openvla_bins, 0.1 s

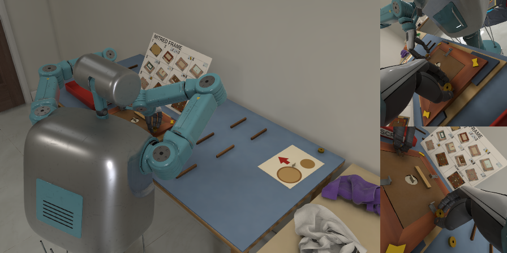R -154 3 1572, -1 81 59, 42 -53 74, 24, tips 15 27 124, 25 66 126, 7 66 125. L -331 -109 1728, -1 81 58, -58 -48 66, 24, tips 15 -27 125, 24 -67 125, 6 -66 125. Base. Camera 973, 0 -81 -58

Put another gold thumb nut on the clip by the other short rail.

128 128 128 128 95 104 69 128 128 128 128 129 128 128 128 128 128 128 128 128 95 104 64 128 128 128 128 128 128 128 128 128 128 128 128
